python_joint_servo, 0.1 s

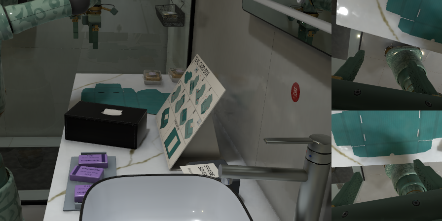R joints 114 1 -97 69 141 -108 111, 517 34 250, -1 0 -100, -16 -99 0, 96. L joints 101 49 -80 98 138 -123 77, 504 252 241, -1 -6 -100, -27 -96 6, 80. Torso joints 300. Base. Camera -17 -1657 658, 43 82 -37, 89 -45 5
right.servo_j([1.981, 0.021, -1.697, 1.202, 2.467, -1.892, 1.933])
right.gripper.move(0.096)
left.servo_j([1.756, 0.858, -1.392, 1.714, 2.415, -2.153, 1.346])
left.gripper.move(0.080)
torso.move(0.300)
base.move(0.000, 0.000, 0.000)

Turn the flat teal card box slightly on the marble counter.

right.servo_j([2.021, 0.031, -1.696, 1.242, 2.480, -1.890, 1.959])
left.servo_j([1.813, 0.876, -1.423, 1.748, 2.433, -2.138, 1.355])
torso.move(0.276)
